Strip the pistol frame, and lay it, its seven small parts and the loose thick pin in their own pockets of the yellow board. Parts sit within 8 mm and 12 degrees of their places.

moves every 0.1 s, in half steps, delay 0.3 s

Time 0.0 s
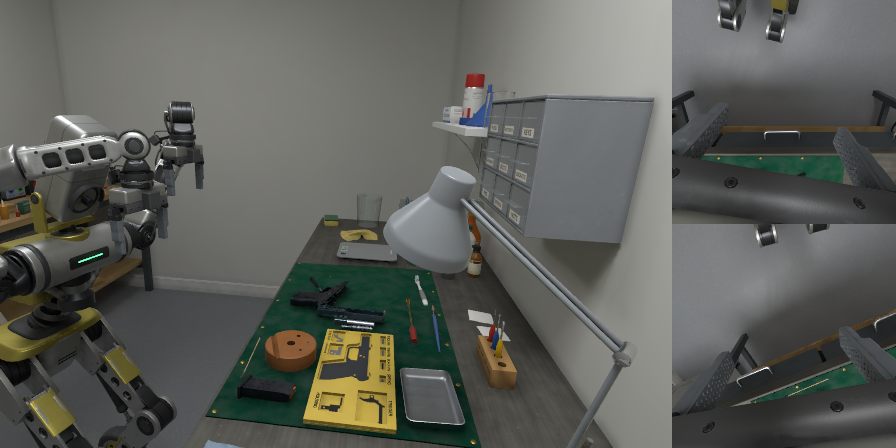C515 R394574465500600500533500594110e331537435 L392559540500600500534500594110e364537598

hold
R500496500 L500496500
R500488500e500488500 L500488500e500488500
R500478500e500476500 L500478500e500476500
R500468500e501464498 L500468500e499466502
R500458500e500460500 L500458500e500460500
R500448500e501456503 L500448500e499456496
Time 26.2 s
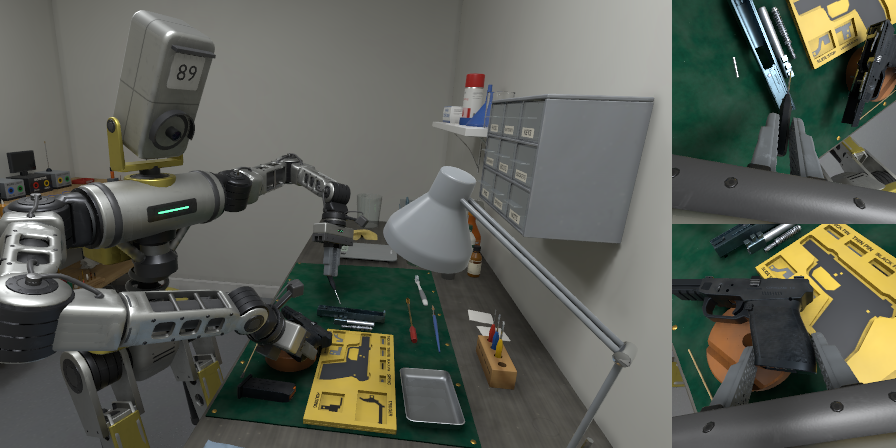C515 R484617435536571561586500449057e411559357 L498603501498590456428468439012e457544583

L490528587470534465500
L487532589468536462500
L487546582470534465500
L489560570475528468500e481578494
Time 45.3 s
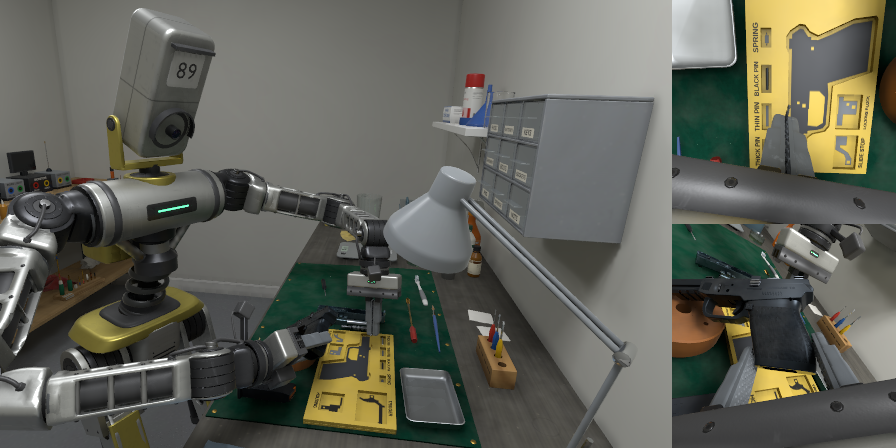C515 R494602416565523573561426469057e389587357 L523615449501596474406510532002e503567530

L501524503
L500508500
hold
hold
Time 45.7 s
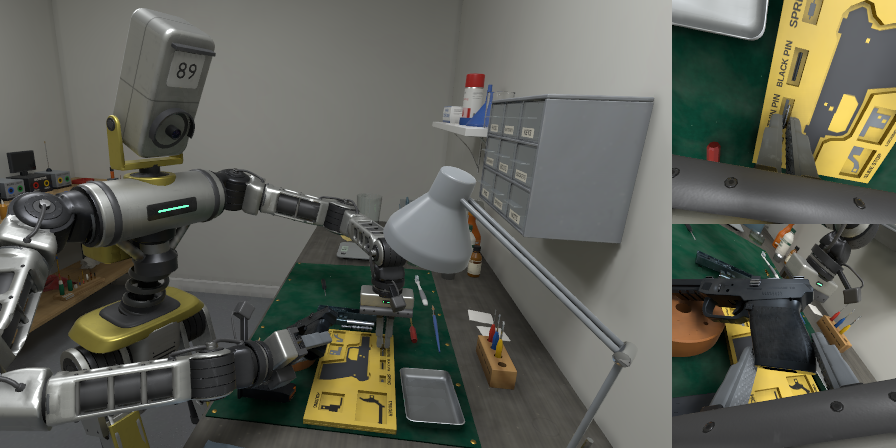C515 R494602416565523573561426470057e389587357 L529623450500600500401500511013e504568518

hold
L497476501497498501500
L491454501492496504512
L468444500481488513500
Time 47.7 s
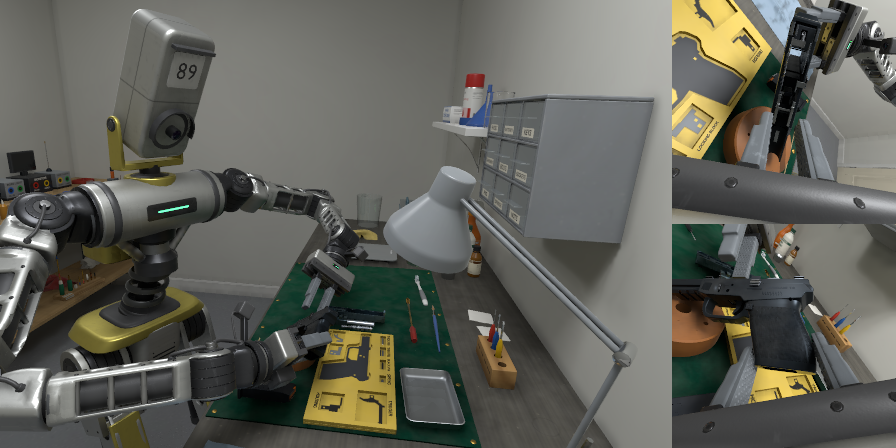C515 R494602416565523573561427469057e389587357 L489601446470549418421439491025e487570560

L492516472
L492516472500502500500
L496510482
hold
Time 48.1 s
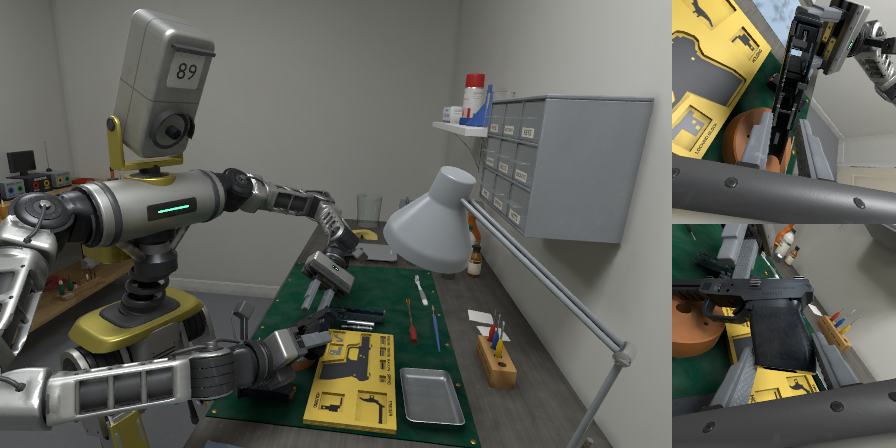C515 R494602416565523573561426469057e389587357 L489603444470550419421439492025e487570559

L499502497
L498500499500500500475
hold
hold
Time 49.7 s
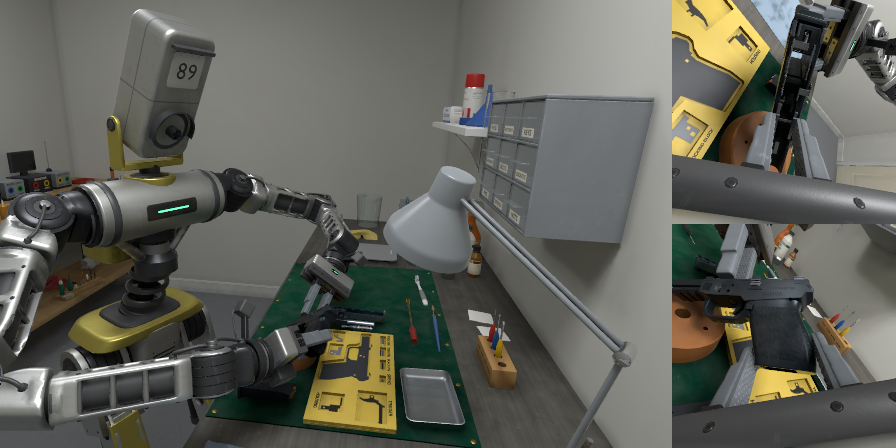C515 R494602417565522573560427468057e389588357 L489603443469549419421439493019e488572557

hold
L499500502501500498511
hold
hold
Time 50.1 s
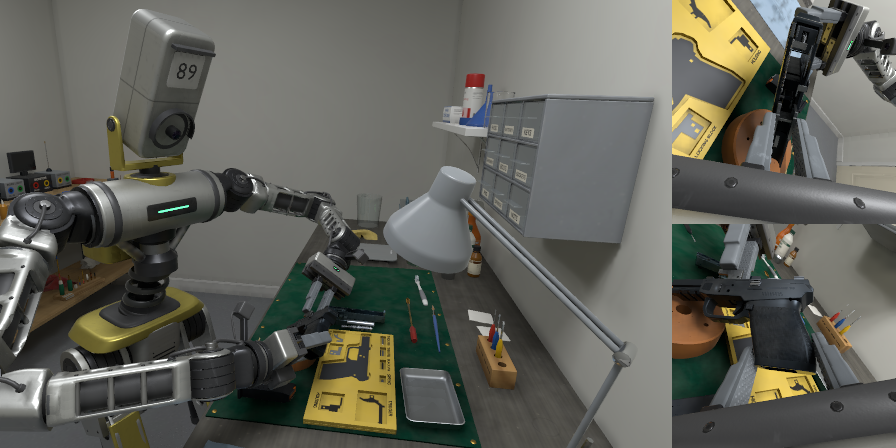C515 R494602416565522573560427469057e388588357 L489602444469549419421439493019e488571559

hold
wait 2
L509486522503496503500
R499498502 L517474544507490504515
R493490508503506509500 L515478545518474508500
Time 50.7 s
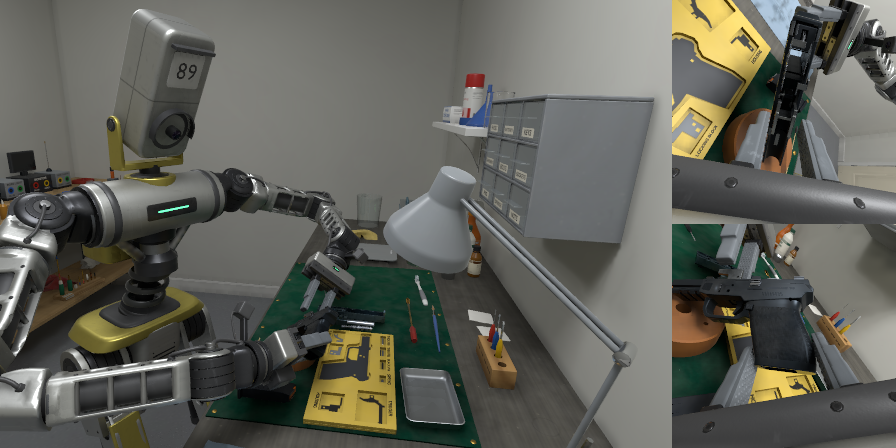C515 R494602416565523573560427469057e388587357 L489602444470550419421439493030e487571559

R487484515503510522500 L505490529531458515500
R479496518506516534500 L499500515534454518500
R473512523508520540500 L496504505532456517500
R471520524508520540500e523400476 L497506503529458514500
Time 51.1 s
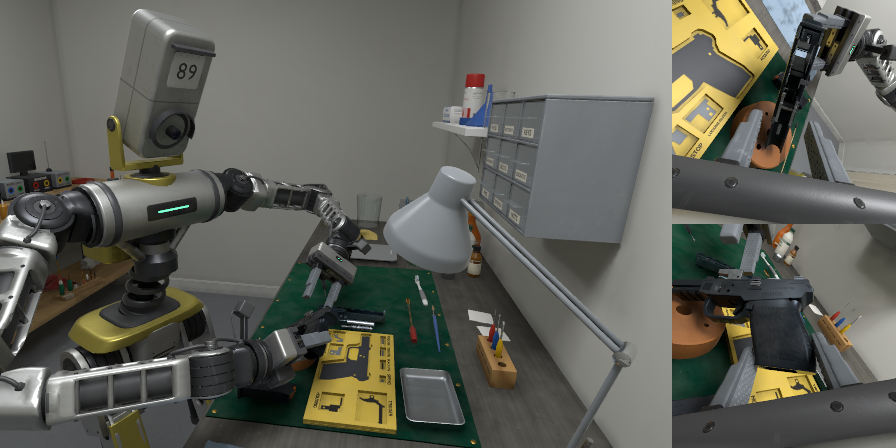C515 R493602417565524572562428468057e388586356 L492599451475554420424437481045e485564564

R474518521506518538500e530400485 L497504503525464513500
R477516520508516534500e527424494 L497504503522468511500
R473518523508516534500e515466499 L496504505522466511500
R468522527507522542500e511502504 L494506506527458513500
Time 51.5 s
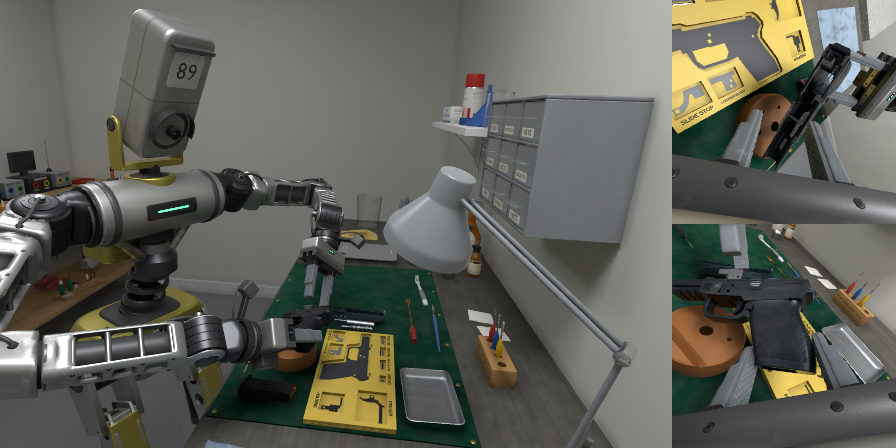C515 R488603421566539564573448457057e391568350 L491599453493570429444438445045e486562564

R463526530508526551500e515514507 L491506508534452518500
R462530532509528554500e522514509 L491506508538448519500
R463536530509526549500e524514510 L491506509538446519500
R474538521506516532500e520518511 L488506511538446519500
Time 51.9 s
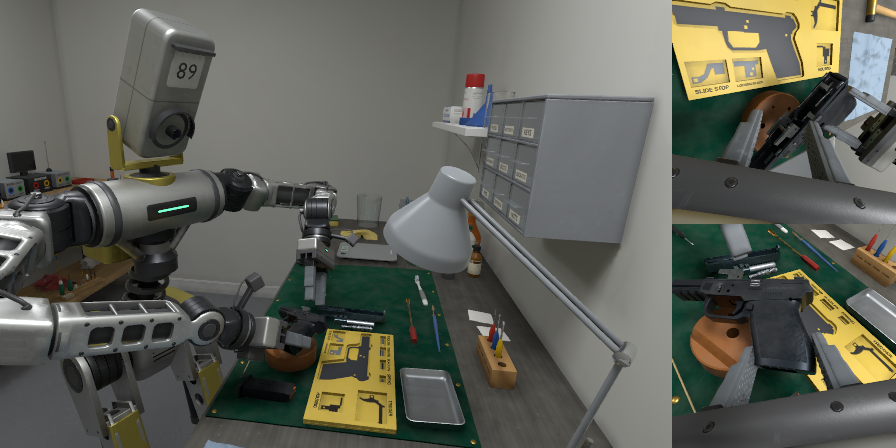C515 R483607425562552559578466447057e395559349 L490600454502580439462444426045e490564558

R489532509504506512500e508516507 L485504512538446519500
R497520501503502503500 L484504511540446520500
L484506509539448517500e523486430
L489522509529460514500e514484458
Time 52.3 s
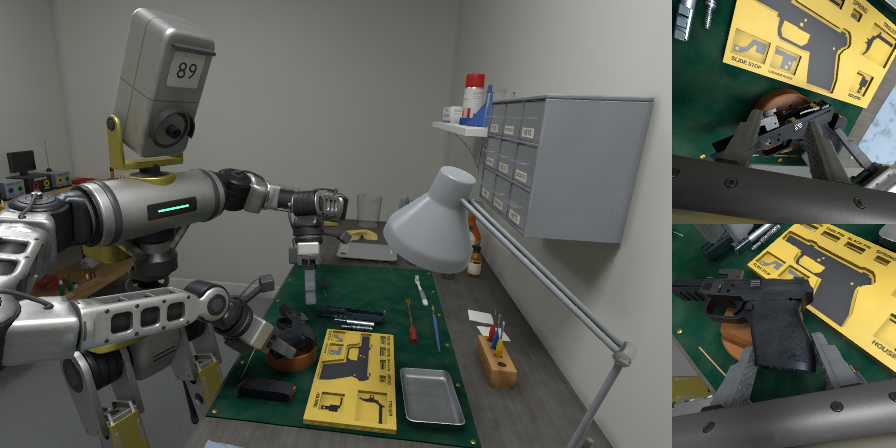C515 R475615431550570551573498431057e400562351 L488601456508595468507468406045e499567542

L494534506520472509500e506496477
L494526504509486505500
L497510501
L500502500500500500500
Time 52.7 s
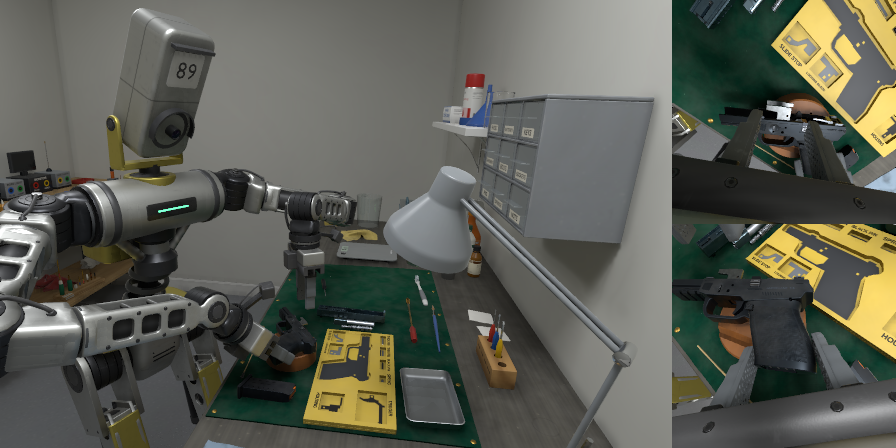C515 R475617432549570552572500431057e400563352 L485603458502600496543495410045e504565528

hold
L500502500
L501518498
L501538498
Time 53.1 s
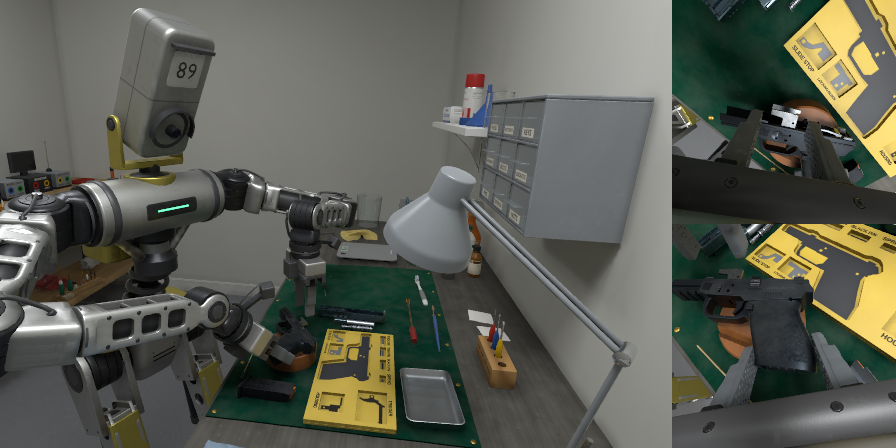C515 R475617432549570551572500431057e400563352 L484607459500600500548500412045e504566527

L501542498
L502534501
L500520500
L500508500
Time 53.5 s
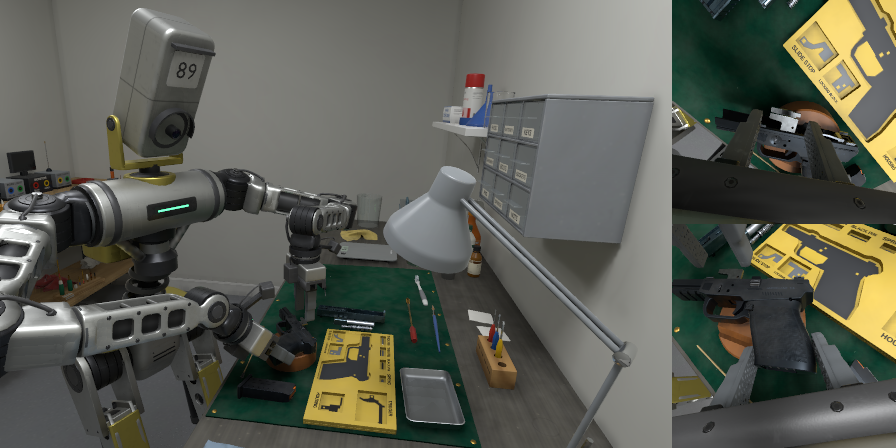C515 R475617432549570551572500431057e399563352 L485611458500600500548500412045e503568527

hold
L500500500499500502460
L500500500499500502460
L500500500500500500460
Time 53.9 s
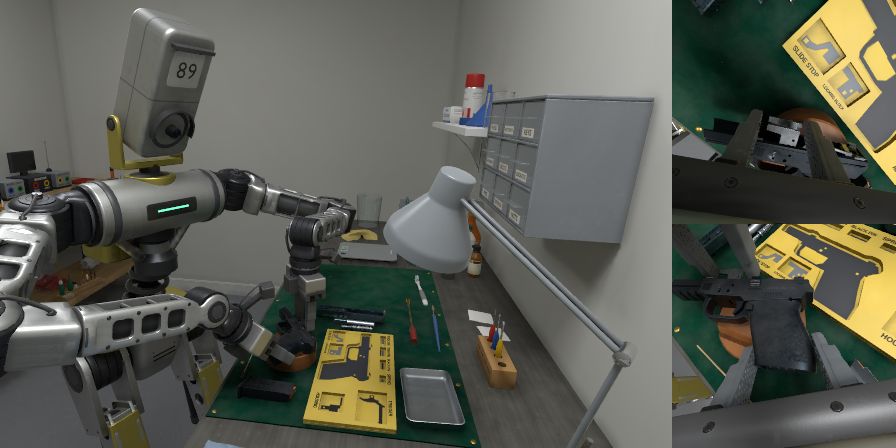C515 R475617432549570551572500431057e399563352 L485616458500600500548500412045e502570528

hold
hold
L500498500500500500469
hold
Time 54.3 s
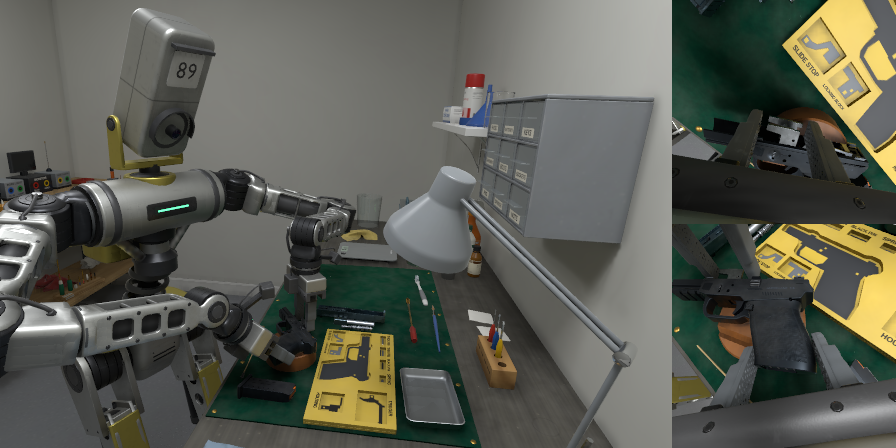C515 R475617432549570551572500431057e399563352 L485616458500600500548500412045e502570528

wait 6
L500498500
hold
hold
L513498506
L528498511500504500500
L544496500500522500500
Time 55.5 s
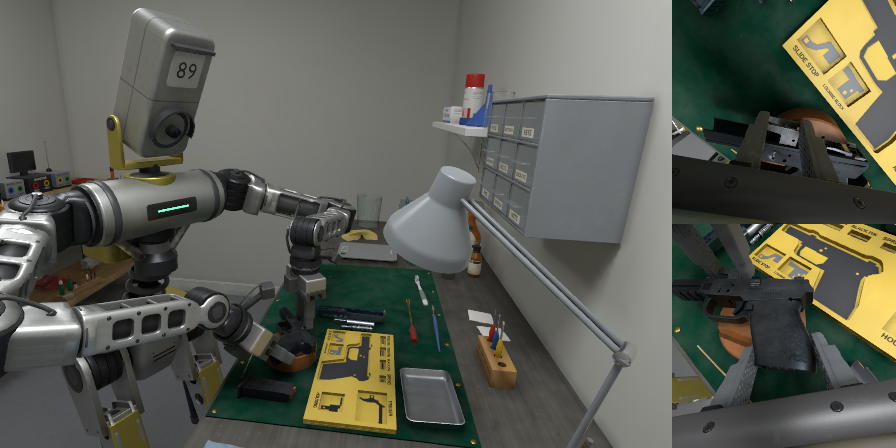C515 R475617432549570552572500431057e399563352 L485616458500600501548501412031e502570528

L553496480500542500500
L558496466500556500500
L558498460498560499500
L553516463498558499500
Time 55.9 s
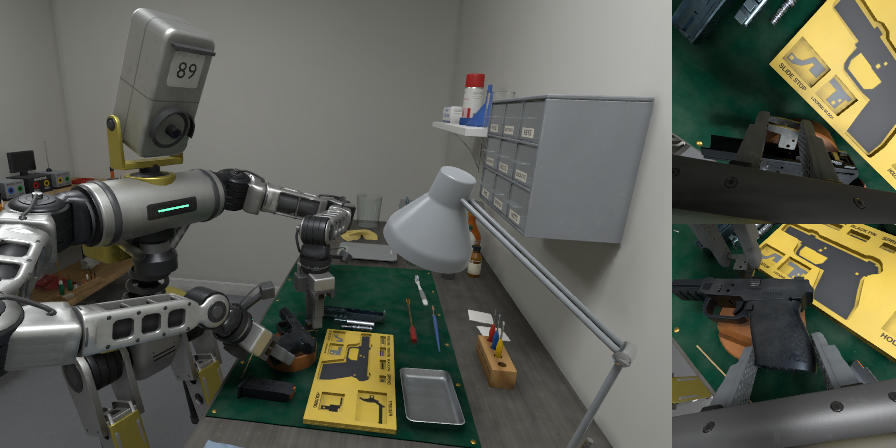C515 R475617432549570551572500431057e399563352 L490615459500600500542501409031e502569530

L544536468501550498500
L525544481501530498500
L508540494498510499510
L500524500498502499500
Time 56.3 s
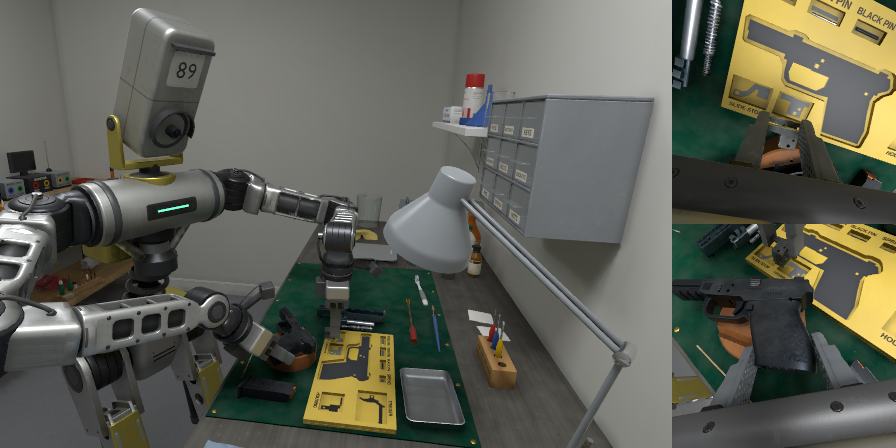C515 R475617432549570551572500431057e399563352 L503617451499600500498500400031e504568524

hold
hold
L500500500
hold
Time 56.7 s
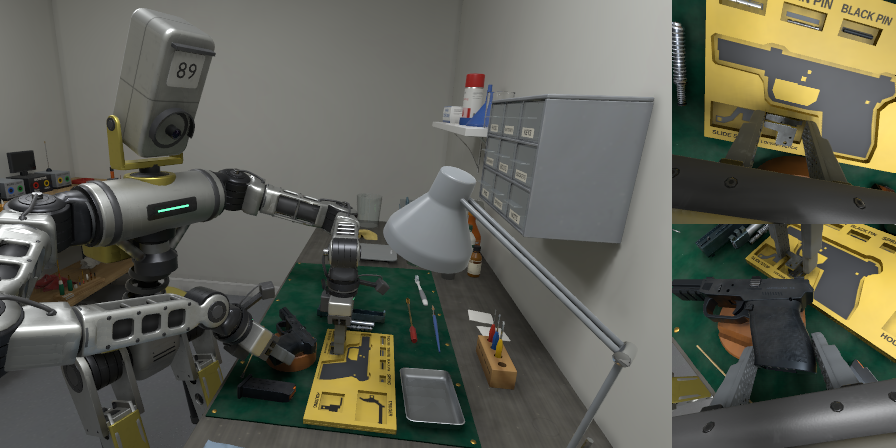C515 R475617432549570551572500431057e399563352 L505624449500600500489500401041e503570521

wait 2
L500478500
L498452499500498500479
L494422500500494500500
L484410499500486500500
L463432496500468500500
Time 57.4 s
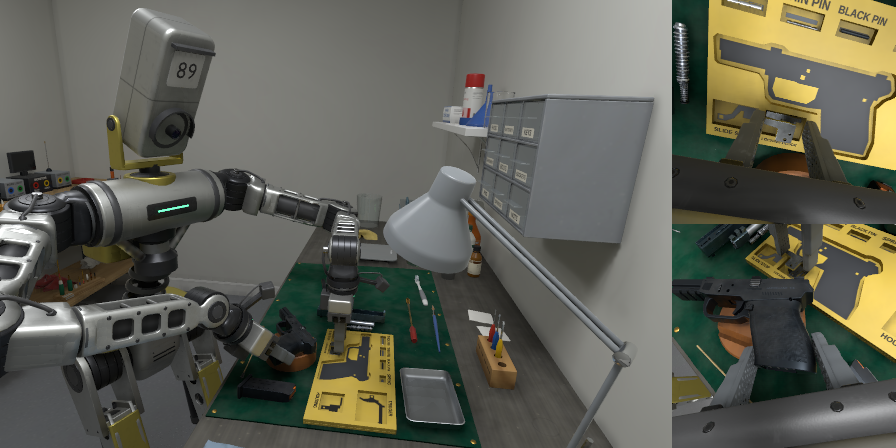C515 R475617432549570551572500431057e399563352 L505621449500600500489500401041e503570521

L442468496502450501500
L432490494502442501500e502496482
L432500494500442500500e504480482
L442506496500450500500e504486489
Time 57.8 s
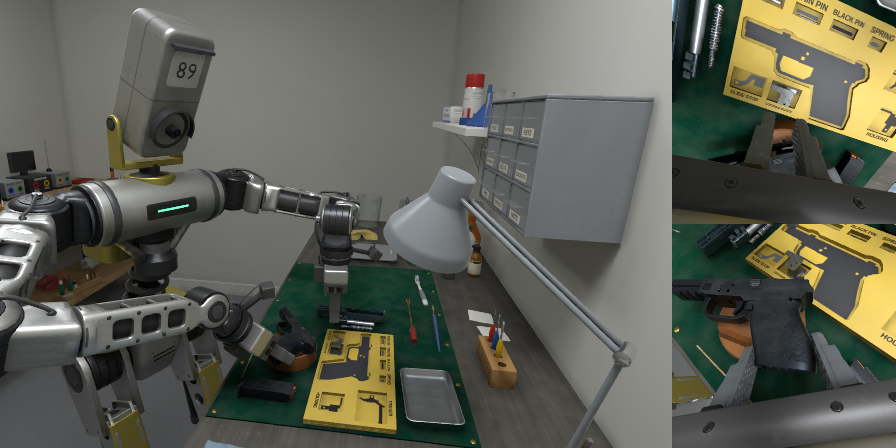C515 R475617432549570551572500431057e400563352 L500606449500600500506500400020e505564520

L457510496500462500500
L477508499500480500500
L492504499
hold
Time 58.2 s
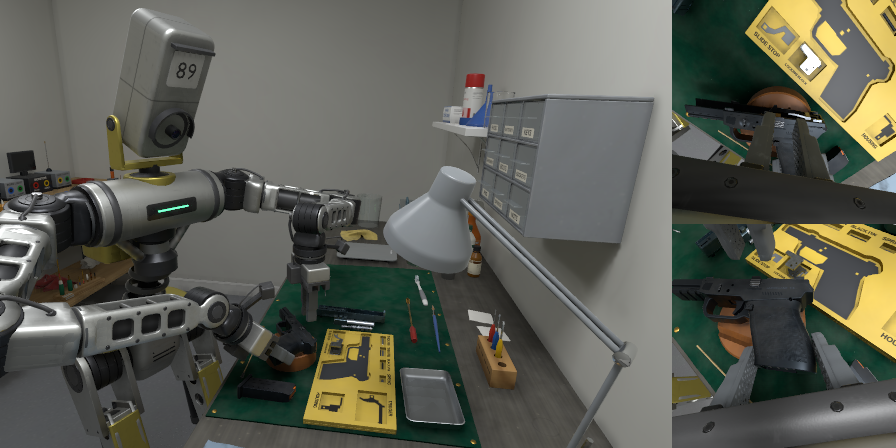C515 R475617432549570551572500431057e399563352 L487606448501600501543500410020e505562517

hold
hold
hold
L502502501
hold
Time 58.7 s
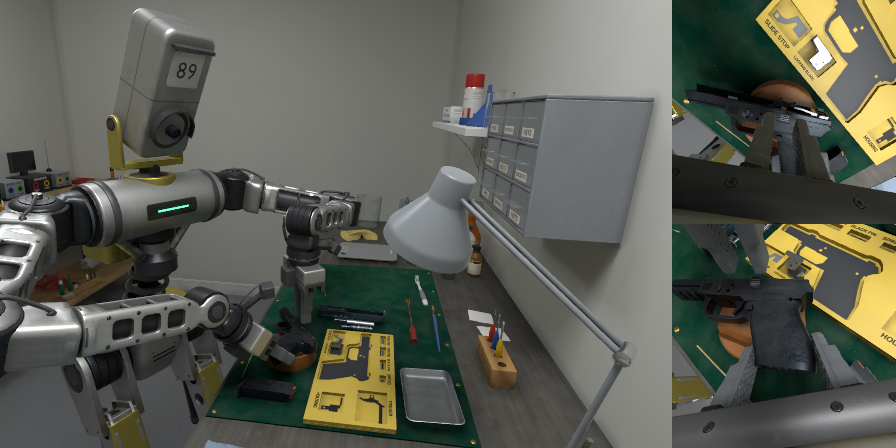C515 R475617432549570551572500431057e399563352 L485606448501600501548500412020e505563515

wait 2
L501516498499498502500
L501530496
L501528498
L500518500
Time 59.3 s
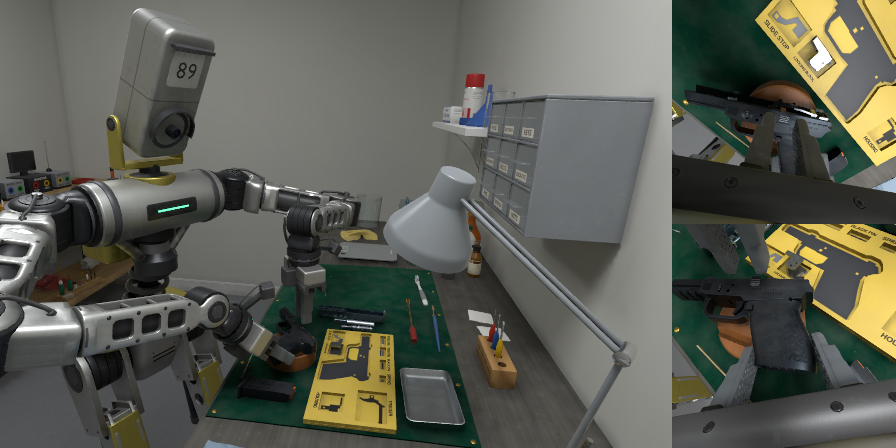C515 R475617432549570551572500431057e399563352 L485607448501600501548500412020e505563516

L500510500
hold
hold
L500504500500500500480
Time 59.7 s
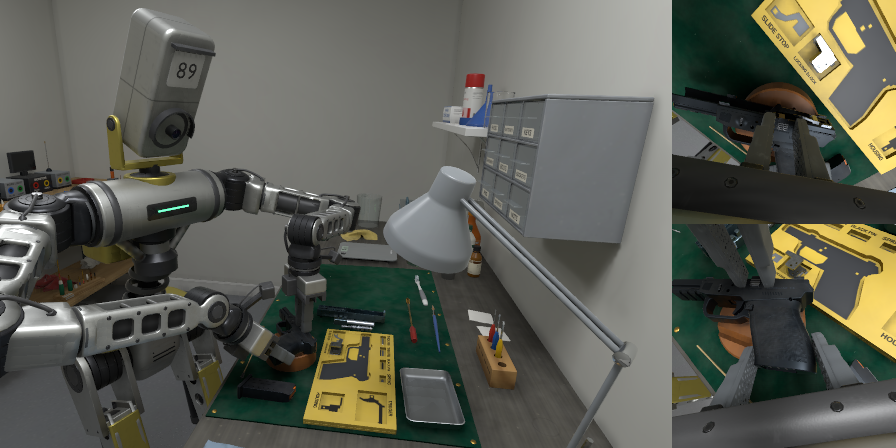C515 R475617432549570551572500431057e399563352 L485612447500600500549500413020e505565516

hold
hold
hold
hold
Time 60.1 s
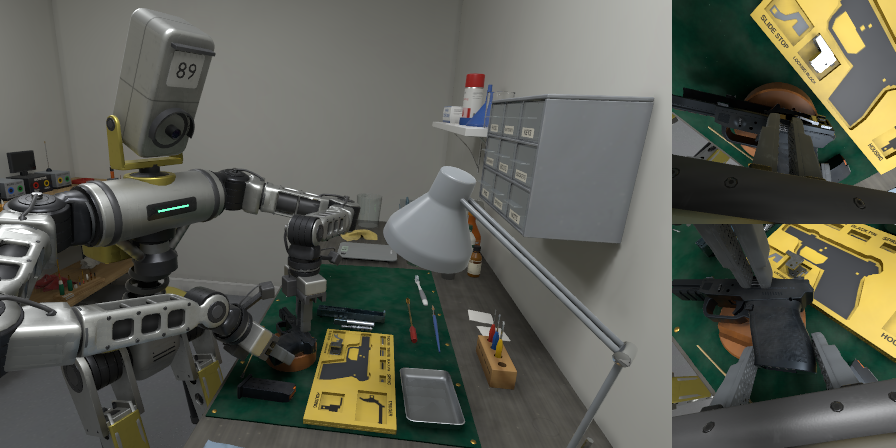C515 R475617432549570551572500431057e399563352 L485612447500600500549500413011e505565516

hold
L503502497
L506502494
L509500491
L509500492
L506500496
L504500499
L511500504
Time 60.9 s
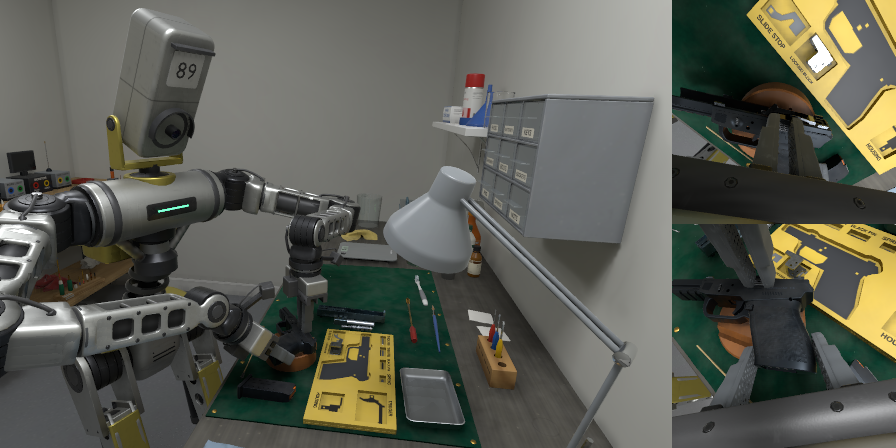C515 R475617432549570551572500431057e400563352 L486612446500600500549500413011e505565515

L520500509
L528500516
L530500518
L521500513
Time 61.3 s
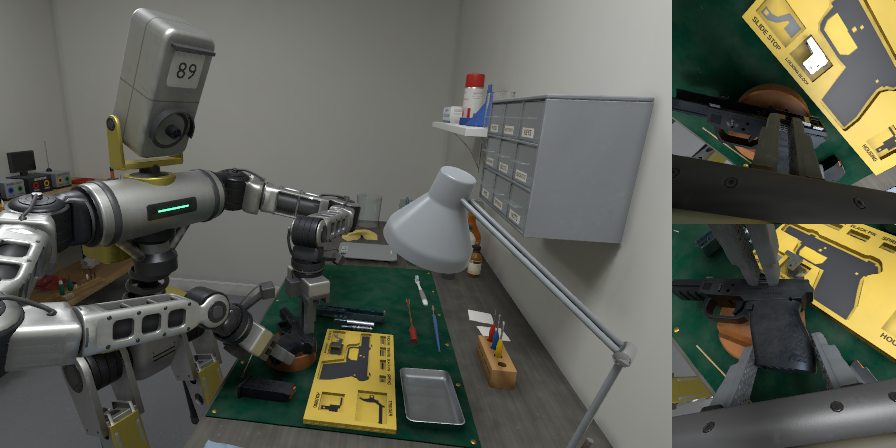C515 R475617432549570551572500431057e400563352 L487612446500600500549500413011e505565515

hold
hold
hold
L513504511500520500500
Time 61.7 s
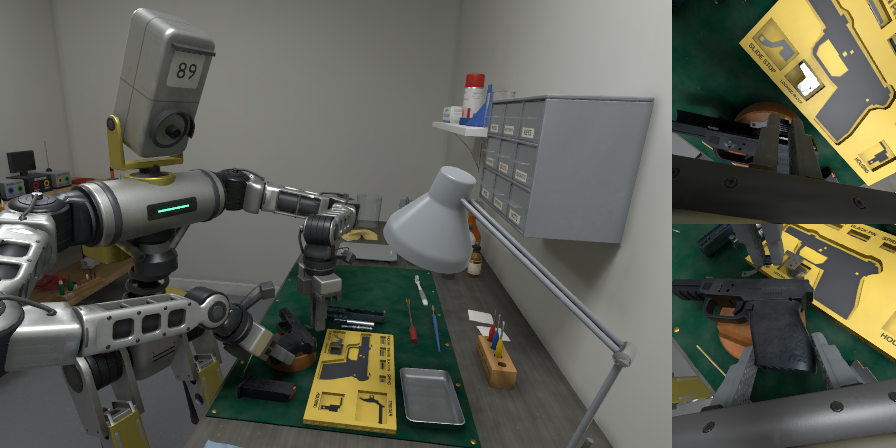C515 R475617432549570551572500431057e399563352 L493612449500600500549500413011e505565520

L530508523500542500500
L542514533500558500500
L545520536500564500500
L541538535500560500500
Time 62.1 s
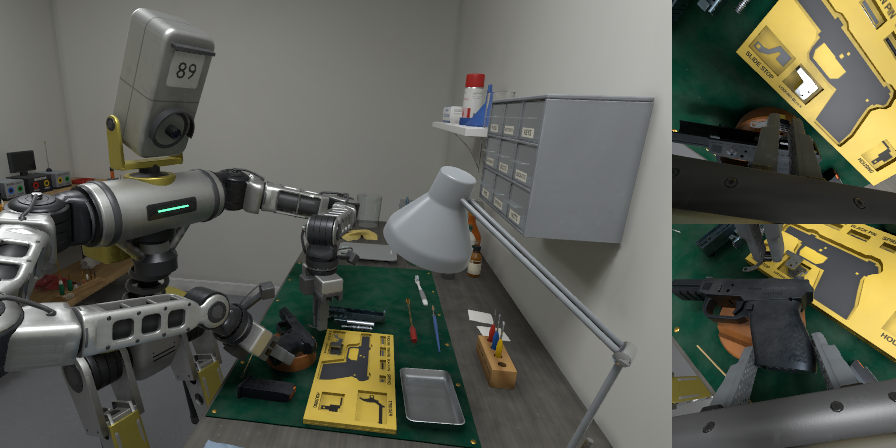C515 R475617432549570551572500431057e400563352 L495612451500600500540500408011e505564521

L533554528500550500500
L518550516500530500500
L506532506499510497510
L502514501499502497504
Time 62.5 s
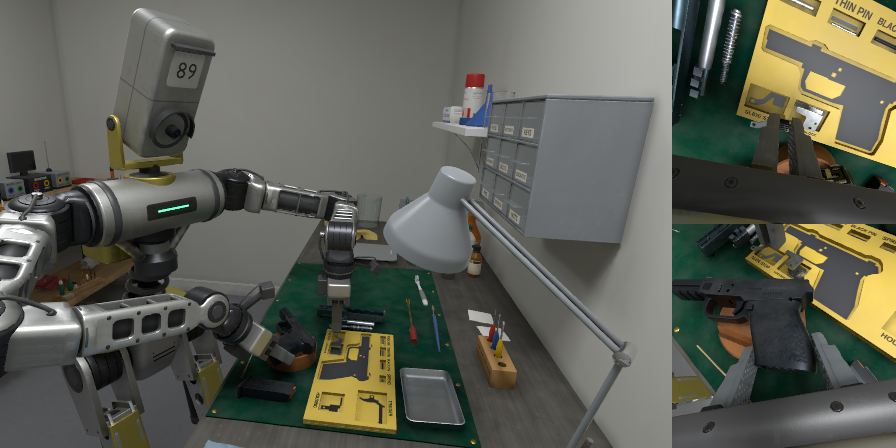C515 R475617432549570551572500431057e399563352 L504619458500600500498500400011e503565529

L500504500500500500500
hold
hold
hold
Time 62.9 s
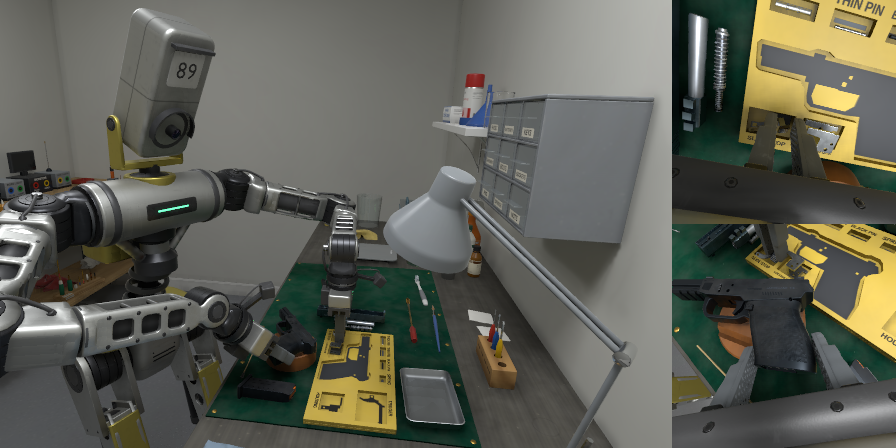C515 R475617432549570551572500431057e400563352 L505624459501600500489500401016e502567532

hold
L501472498
L497444497500496500497
L478434491500476500500
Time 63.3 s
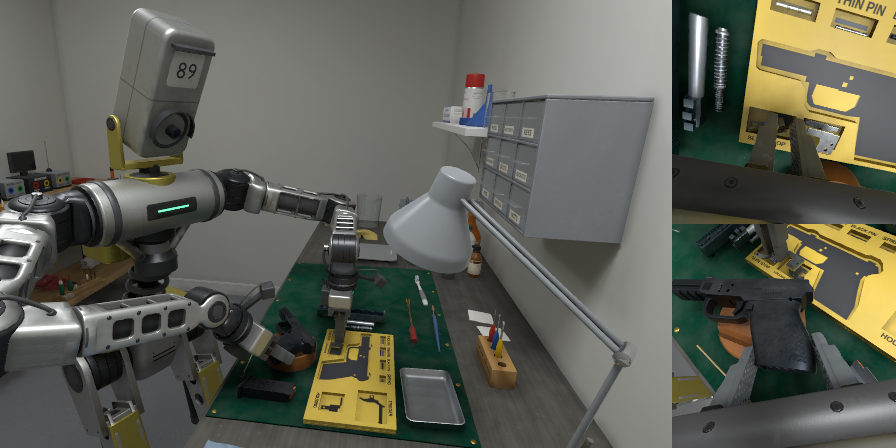C515 R475617432549570551572500431057e400563352 L505625459500600500489500401015e502567531

L454446480500456500500e509478480
L439468473501442498500
L435490472503436499500
L442506477502442501500
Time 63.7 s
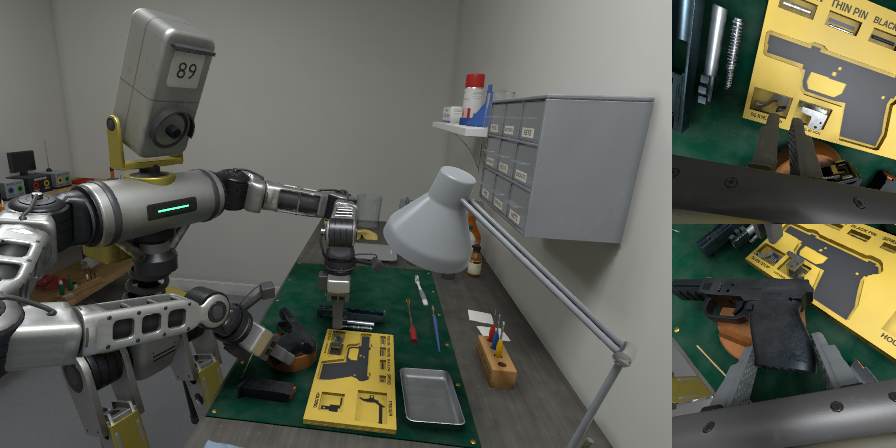C515 R475617432549570551572500431057e400563352 L502614458500600500501500400012e503564531

L456510481499454502500
L476508490500474500500
L493502496500490500500
hold
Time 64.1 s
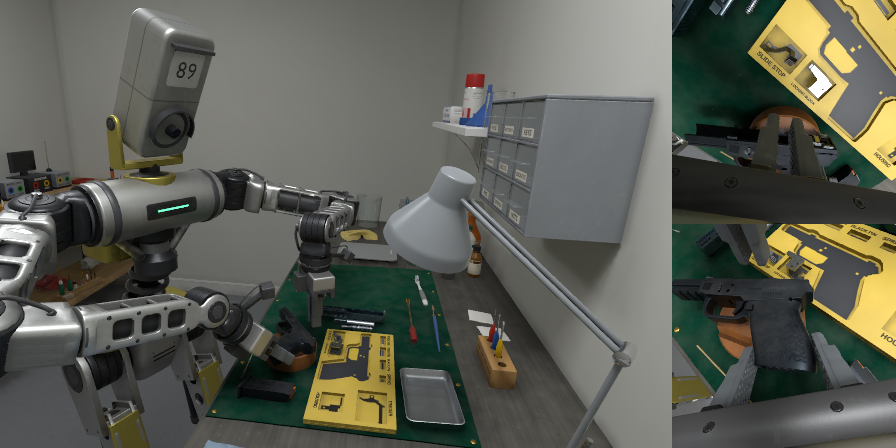C515 R475617432549570551572500431057e400563352 L491612453501600501538500407012e505564523

hold
L518500515500518500488
L537498527500538500500
L552498539499552502500
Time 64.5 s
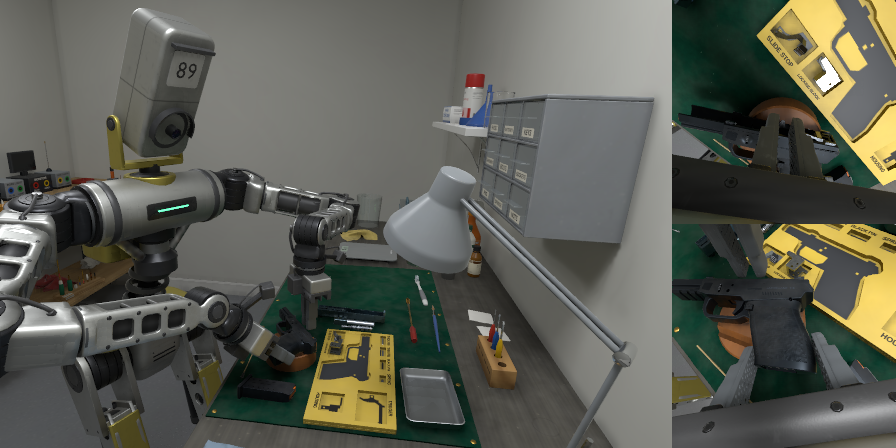C515 R475617432549570551572500431057e400563352 L488613451501600501549500413012e505565521

L559500543499560502500
L561510546500560500500
L554524539500556500500
L532542525500536500500
